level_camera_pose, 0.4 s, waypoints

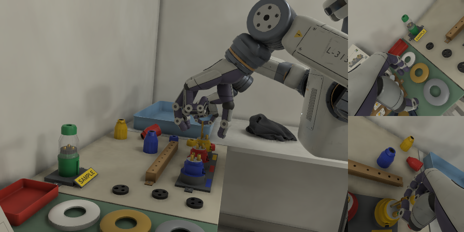R 132 261 1074, -5 100 3, -84 -6 53, 0, tips 18 35 106, 19 55 108, 7 45 63, -10 43 56, -22 41 51. L 70 137 549, 0 100 0, 90 0 -44, 60, tips 15 -9 125, 24 -84 126, 6 -84 126, -10 -40 66, -22 -39 59. Camera 1171, 2 21 98, 100 -9 0
R533565518495600503416494553000t500500500i500500500m500500500r500500500l500500500 L518534387500600500590500456060t500500500i500500500m500500500r500500500l500500500

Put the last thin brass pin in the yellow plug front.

R533575518495600503416494553000t500505498i500496497l501499500 L517534387500600500590500456059
